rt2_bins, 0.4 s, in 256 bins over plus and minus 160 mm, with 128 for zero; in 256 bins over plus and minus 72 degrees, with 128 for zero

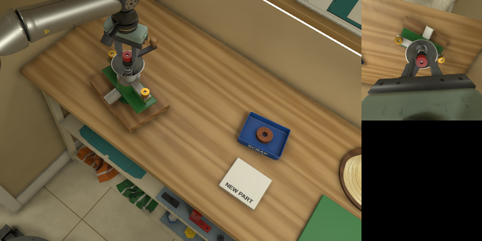R 715 -7 231, 0 0 -100, -28 96 0, 38. Base. Camera 225 -476 1052, 44 23 -87, 60 -79 10

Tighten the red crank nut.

0 128 128 128 128 128 202 167 128 128 128
